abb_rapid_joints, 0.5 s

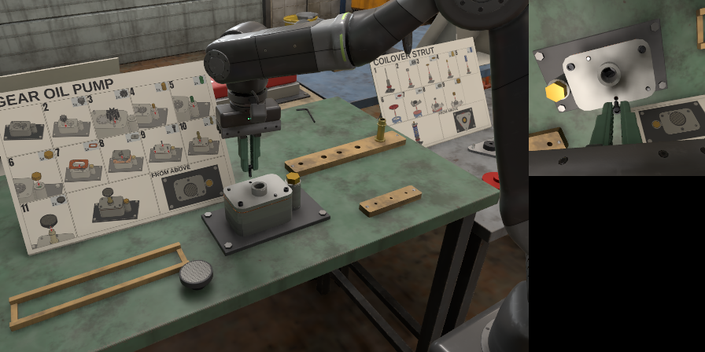R joints -35 34 69 1 76 -133, 538 265 960, 1 2 -100, 20 98 2, 9. Torso joints 352. Camera -122 593 1401, 74 -40 -54, -49 -87 -3
MoveAbsJ [-35.5,34.0,69.3,0.9,75.5,-133.5], vmax, fine, tool0;
g_MoveTo 8.6;
Set_torso [351.8];

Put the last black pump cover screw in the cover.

MoveAbsJ [-35.4,34.7,71.5,1.2,72.0,-133.7], vmax, fine, tool0;
g_MoveTo 0.0;
